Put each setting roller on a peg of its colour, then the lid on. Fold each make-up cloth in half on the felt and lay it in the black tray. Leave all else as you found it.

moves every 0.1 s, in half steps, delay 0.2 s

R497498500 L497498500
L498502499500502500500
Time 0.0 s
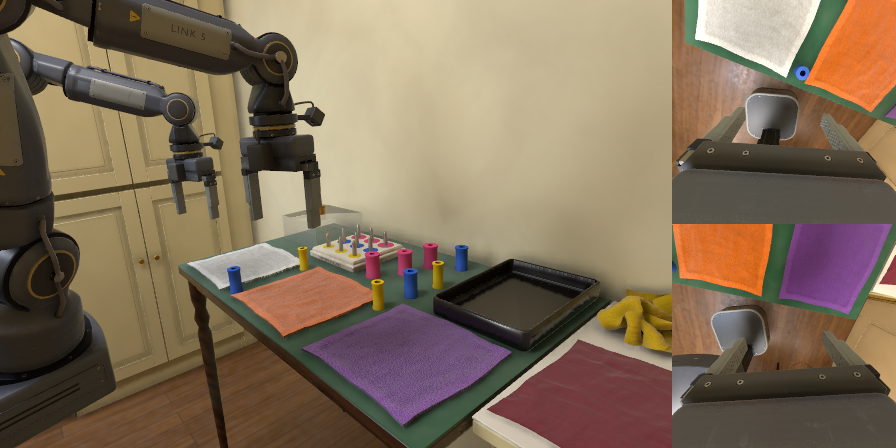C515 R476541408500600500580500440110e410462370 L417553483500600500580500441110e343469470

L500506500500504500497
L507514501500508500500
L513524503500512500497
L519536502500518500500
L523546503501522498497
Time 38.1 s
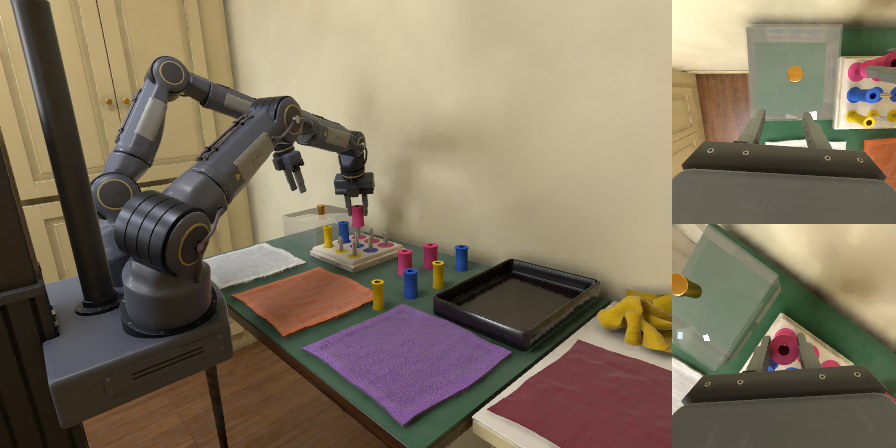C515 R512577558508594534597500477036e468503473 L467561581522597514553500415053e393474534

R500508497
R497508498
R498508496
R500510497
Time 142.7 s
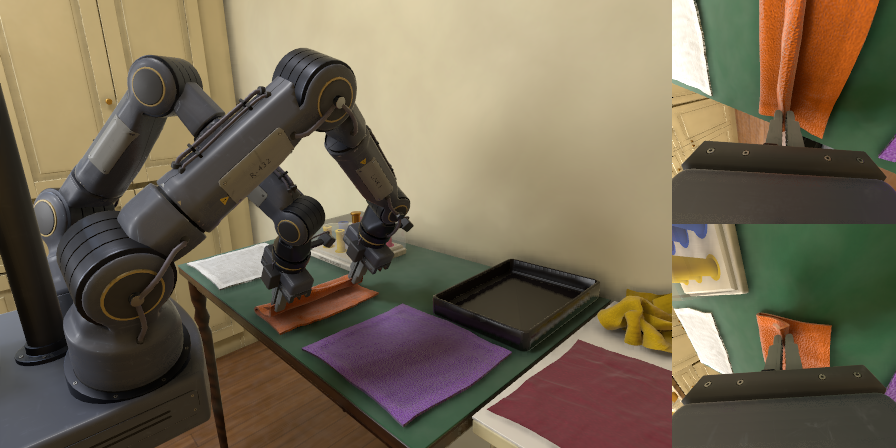C515 R504595475469585542551552432004e491492400 L463595445469586541552551431004e429486434

R501502496503500502531 L500504497503500502531
hold
hold
hold
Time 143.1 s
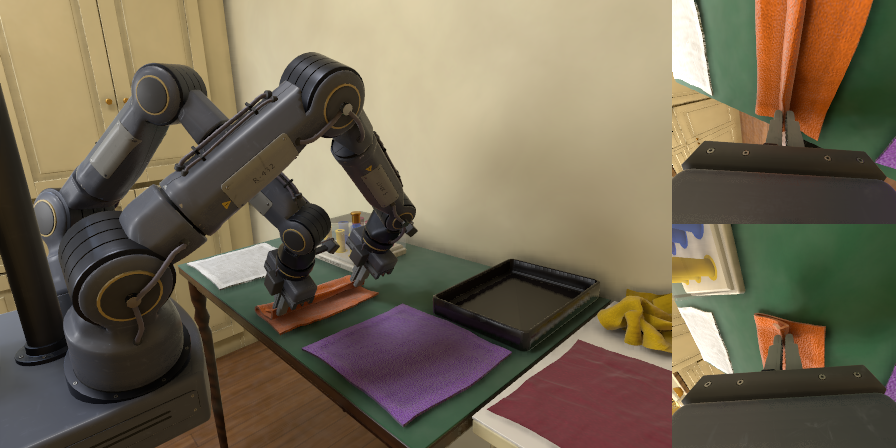C515 R505596473467584544550555433004e493494398 L464596445467584543550554433004e431489431

hold
L498500499
hold
hold
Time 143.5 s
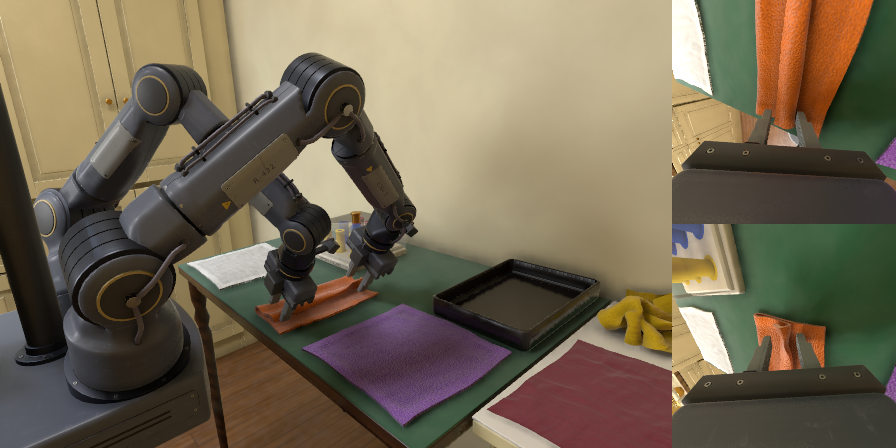C515 R505596473467583544550555433035e493495398 L464596445467584543550554433035e431489431

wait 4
L496498502
hold
hold
hold
R497498500498500499500 L497498500500500497500
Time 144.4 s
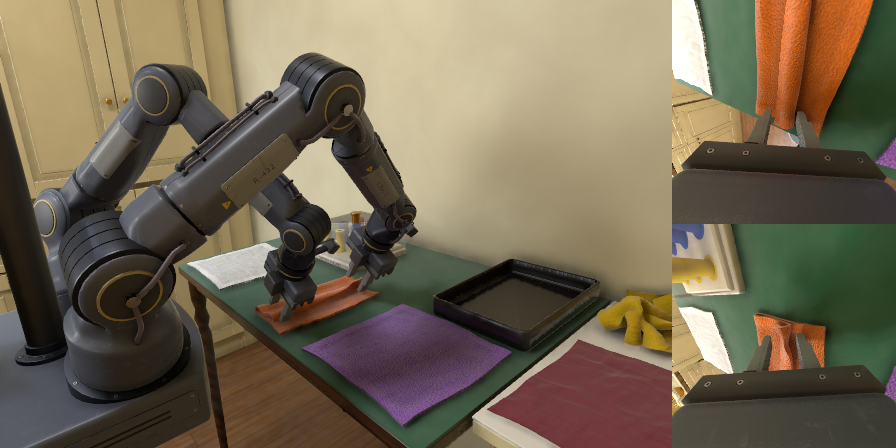C515 R505596473467583544550555433035e493495398 L463596445467584543550555433035e431489431

R497500500495500496504 L497498500498500496503
R497498500492500494500 L499498502492500494500
R497498500489500491508 L499498502489500491508
R496498499486500489500 L499498502486500489500
R496498499483500486505 L499498502483502486505
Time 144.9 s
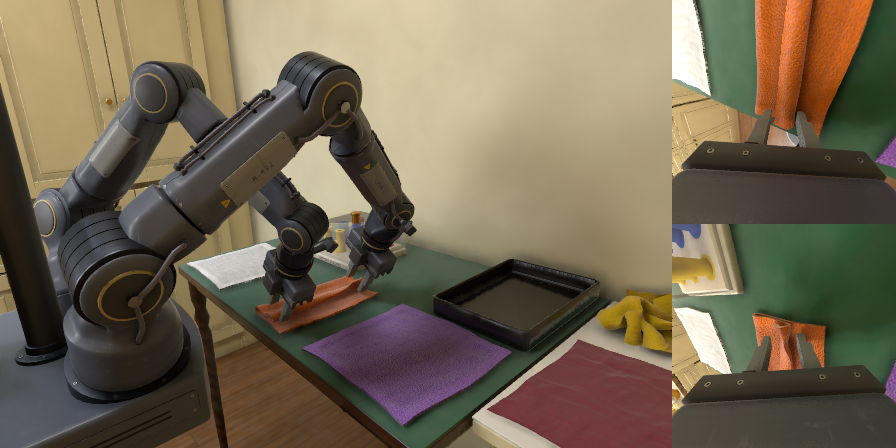C515 R505596473469585542551552432039e492494399 L464596445469586541552552432035e430488432

R497498498481500485500 L500498503481500485500
R496498499480500484505 L500498503480500484504
R497498498480500484500 L500498500478500485500
R497498498480500484503 L499500502480500487504
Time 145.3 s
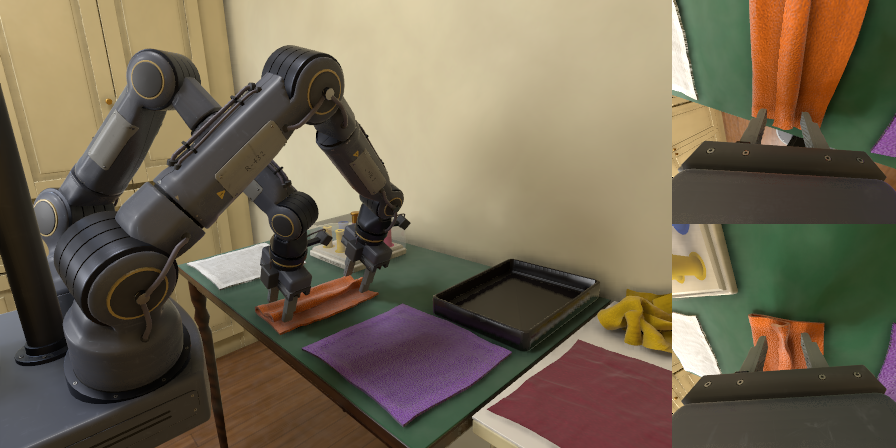C515 R504596473477592531555539427048e486490405 L464596445477592531555539426048e427483438

R497500498480500487500 L500500500483500486500
R498502499482500488500 L500502500483500486500
R498504499484500488500 L499504502484500488500
R497508498486498489500 L499508502486500489500
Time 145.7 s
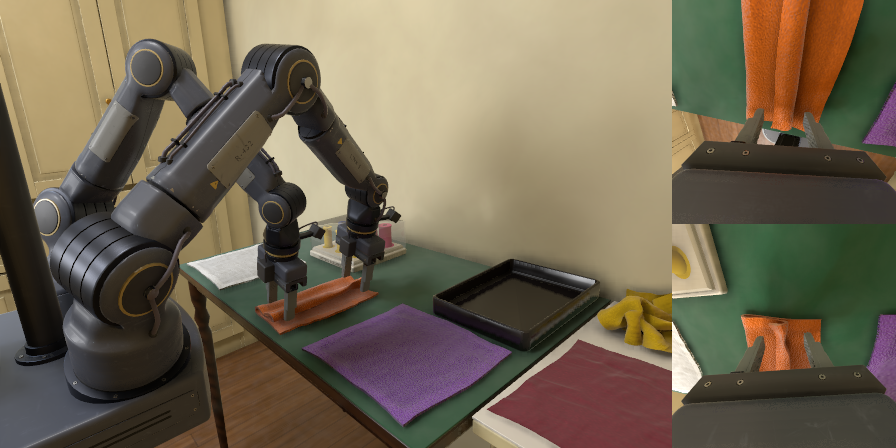C515 R504596473487598518559522422056e478487413 L464596445487598518559522422056e423478446

R497510500486498489500 L497510500487500490500
R498512499486500489500 L498512499487500490500
R501512496487500490500 L501510496487500490500
R505508491491500493500 L505508491491500493500
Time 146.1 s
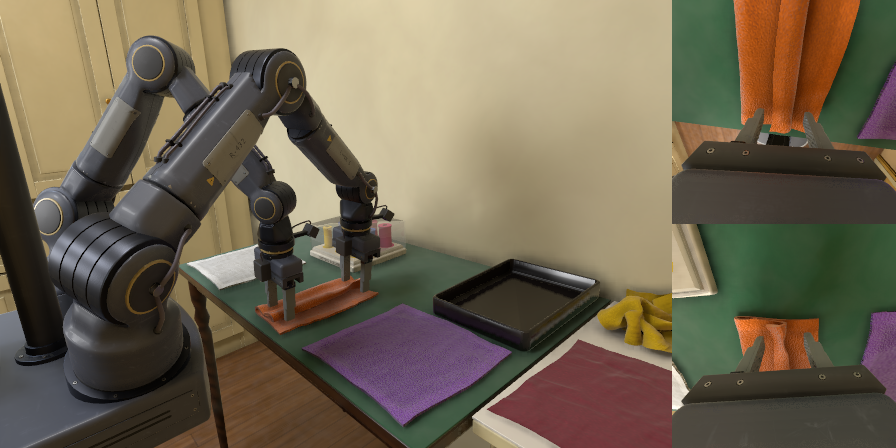C515 R504598473495600507560509421056e473488420 L464598445495600507560509420056e422476452

R510504485 L510504485495500496500
R513500480 L513502480
R516500474 L514502476
R514500476 L516500474
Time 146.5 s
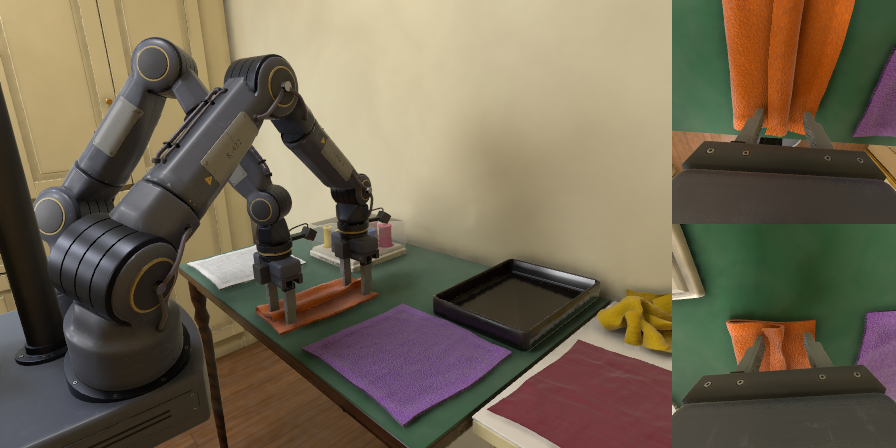C515 R505600471500600500561500420056e470489423 L465600444500600501560500420056e422477455

R513500477 L514500476
R516500477 L515500478
R516500477 L515500478
R516498477 L516498477498500499500
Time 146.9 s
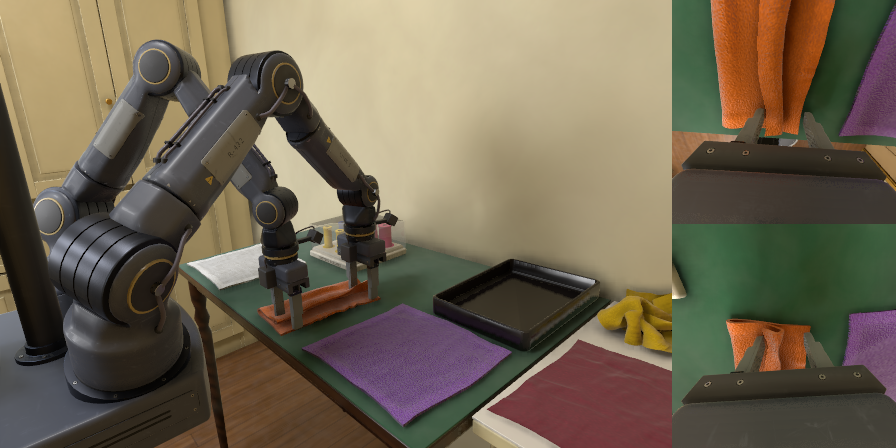C515 R509600466500600500561500420056e473488420 L469600439500600501560501420056e425479451

R516498477 L514500476
R516498477 L516498477
R515492478 L515490478
R515482478 L515482478
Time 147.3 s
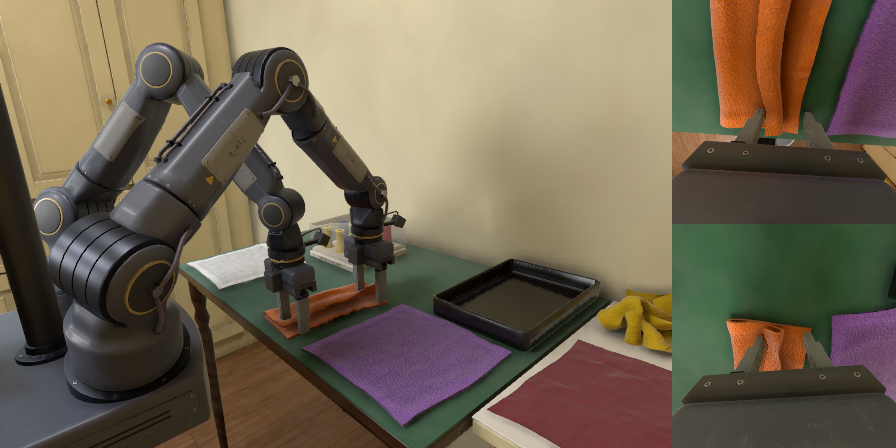C515 R512600462500600500561500420056e474488418 L472600434500600500560500420056e426480450

R512474482 L512476482
R508472486 L510474485
R506476489 L506476489
R503484493 L502484494
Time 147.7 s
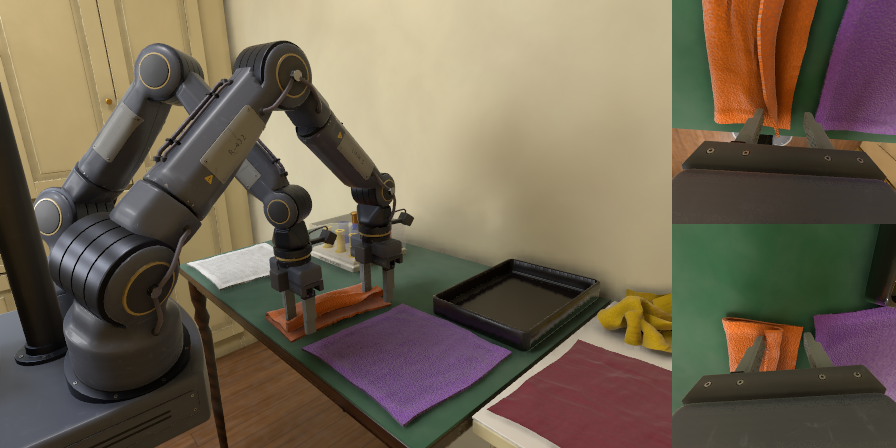C515 R516597457500600500561500420056e475486414 L476597430500600500560500420056e426480447

R500492497 L500492497
R498496499
hold
hold
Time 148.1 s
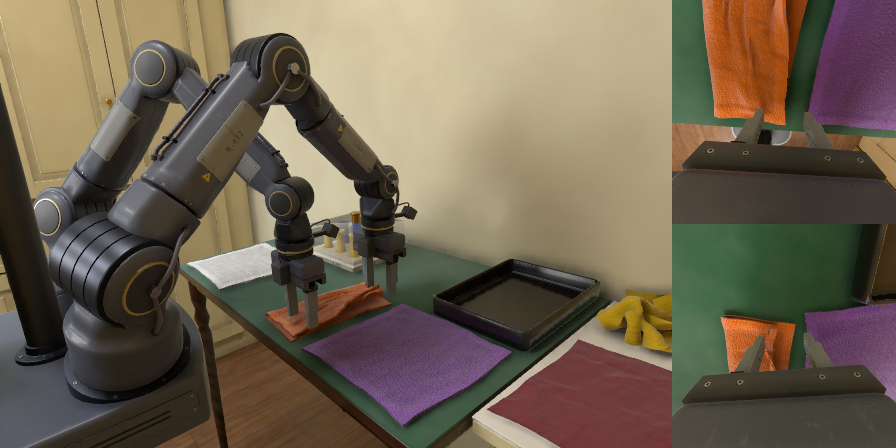C515 R517594456500600500561500420056e475484412 L477594429500600500560500420056e425479447

hold
R495496503498504499494 L495498503
R490492510498506499500 L493496509500500500495
R483488518497510498493 L485492519
R478486521495514496500 L479490527500500500493
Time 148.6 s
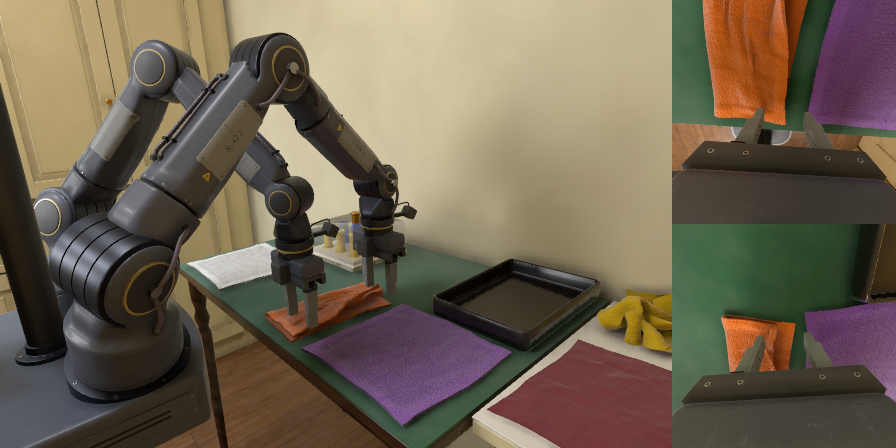C515 R516593456501600500559499419056e475484413 L477594429500600500560500420056e425479447

R474486526494516498500 L474486536
R474488526494516498493 L471484543
R472498529497510498500 L468488543499500502496
R471506530498504499493 L469496542
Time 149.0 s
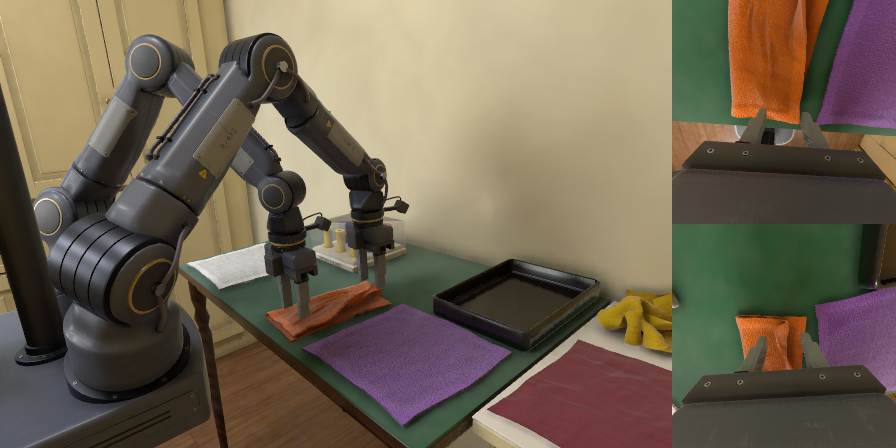C515 R512591461502600496551496414043e470484416 L473592435501600500560500420049e422476451

R478516521500500500500 L472502539
R487522513500500500493 L474504538
R495526503 L475506534
R497526500500500500493 L479506529
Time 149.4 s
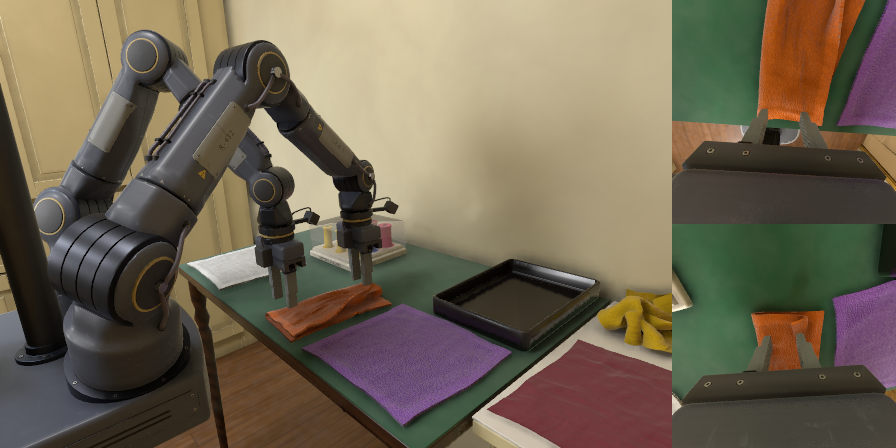C515 R508593466502600495548494413029e467485421 L467591444500600499560500420045e417473457

R498522499 L484504520
R498516499501500498493 L490502513
R498508499 L495500506
R498502499500500500495
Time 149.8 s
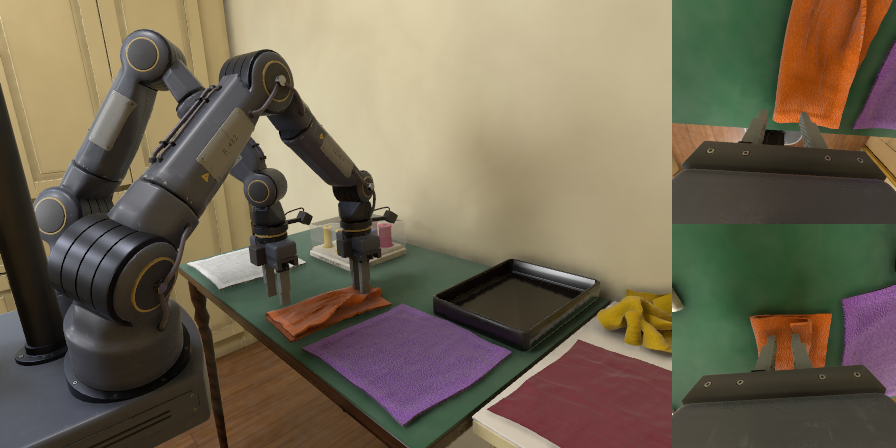C515 R507598466502600495548494412015e468488423 L463592449500600499560500420045e416472460

hold
R497498500500500500497
hold
R498498499500500500507
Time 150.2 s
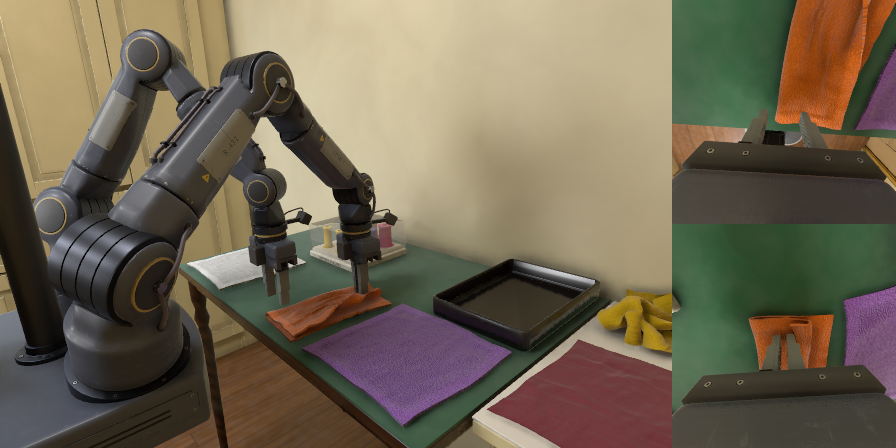C515 R507599466503600495548494412002e468489424 L463592450500600500560500420045e415472461

hold
L500500497
R498498499
hold
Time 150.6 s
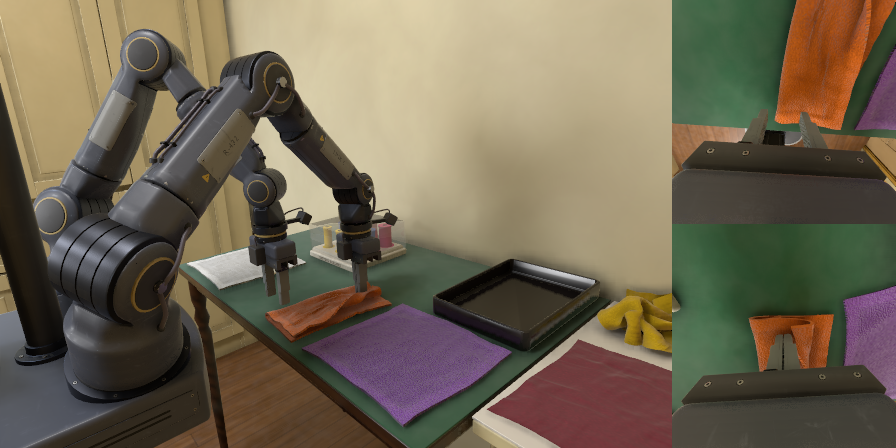C515 R507599466503600495548494412000e468489424 L463592450500600500560500420045e415472461

L498498499
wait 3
R498500499
R498506499
R498508499
R498506499
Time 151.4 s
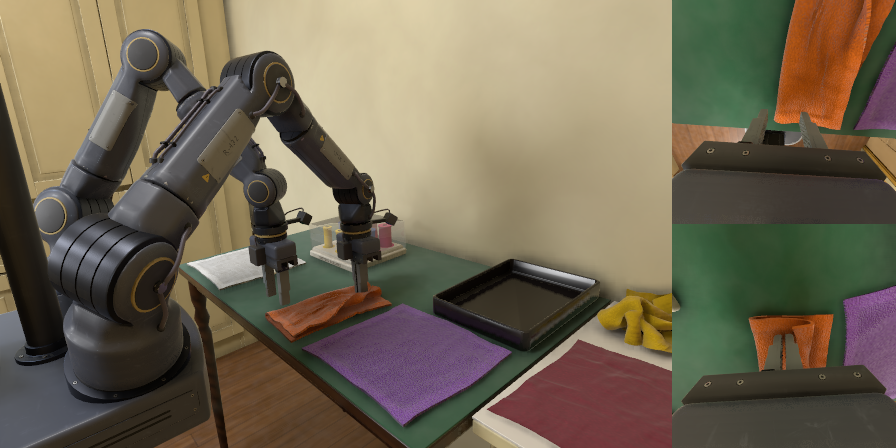C515 R507599466503600495548494412005e468489424 L463592450500600500560500420045e415472461

hold
hold
hold
hold
R498500499500500500511
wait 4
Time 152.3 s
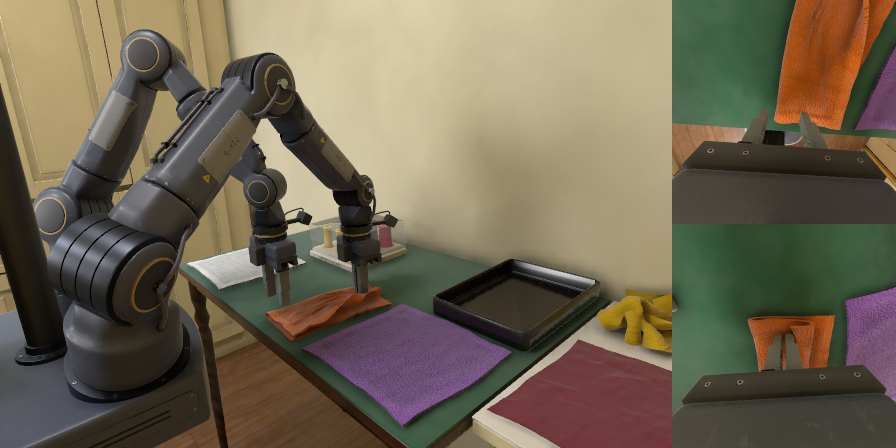C515 R507600466503600495548494412005e469489424 L463593450500600500560500420045e416472461

hold
R497502500500500500511
hold
R497500500
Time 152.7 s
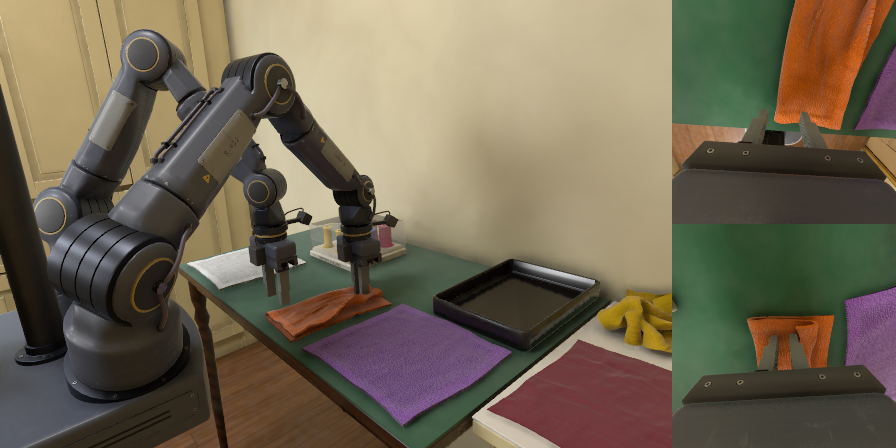C515 R507600466503600495548494412015e469489424 L463592450500600500560500420045e416472461

hold
R497500500500498500511
hold
hold
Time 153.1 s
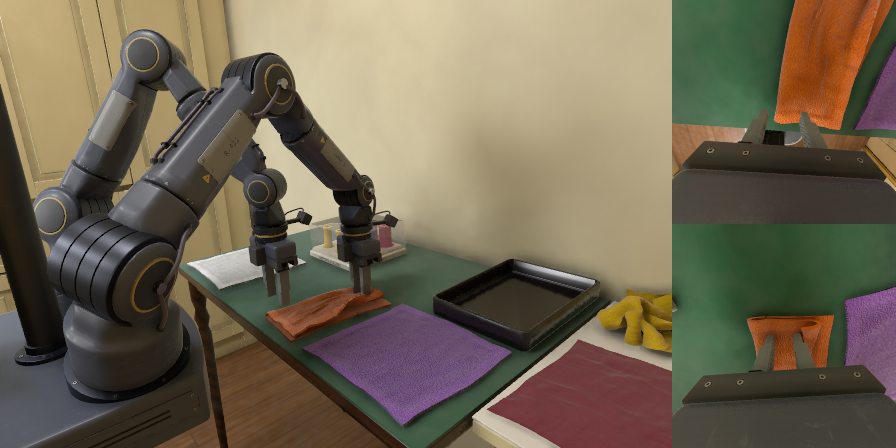C515 R507600466502600495548494412033e469489424 L463593450500600500560500420045e416472461

hold
R497502500500500500510
hold
R497500500
hold
